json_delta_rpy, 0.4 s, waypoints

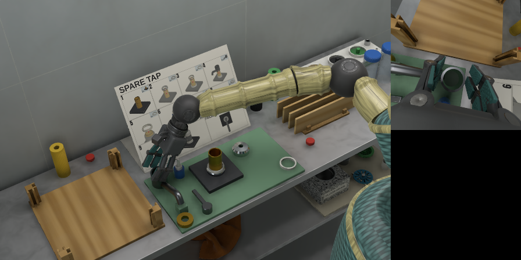R 709 394 78, -4 54 -84, 100 8 0, 56. Camera -526 697 1390, 69 -25 -67, -38 -92 -5

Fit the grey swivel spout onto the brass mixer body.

{"arm": {"position": {"x": 0.1, "y": -0.1, "z": 6.3}, "rotation": {"roll": -0.1, "pitch": 0.0, "yaw": -0.1}, "grip": 0.39}}
